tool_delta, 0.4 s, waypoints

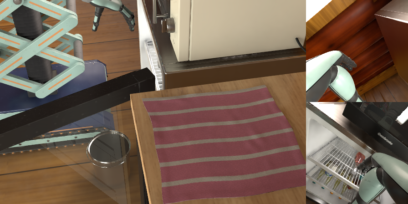R -152 771 1209, 0 100 0, 99 0 16, 96, tips 15 -12 123, 21 106 124, 4 106 125, -13 107 122. L 20 716 1732, 0 100 0, -99 0 -16, 96, tips 15 12 123, 21 -106 124, 4 -106 125, -13 -107 122. Camera 1606, -2 68 74, 100 3 0

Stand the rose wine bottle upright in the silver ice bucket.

R501500510 L500500510
